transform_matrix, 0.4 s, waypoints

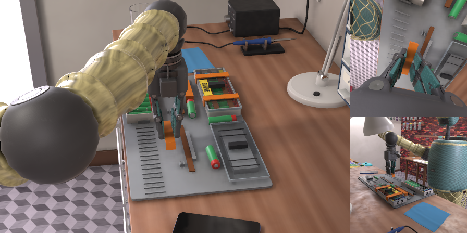R 654 12 70, 0 0 -100, 100 7 0, 19. Camera 619 -1033 713, 4 86 -51, 100 -6 -2
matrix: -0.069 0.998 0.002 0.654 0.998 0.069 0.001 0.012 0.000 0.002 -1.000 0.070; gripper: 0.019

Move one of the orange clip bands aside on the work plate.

matrix: -0.069 0.998 0.003 0.655 0.998 0.069 -0.008 0.013 -0.008 0.003 -1.000 0.054; gripper: 0.010
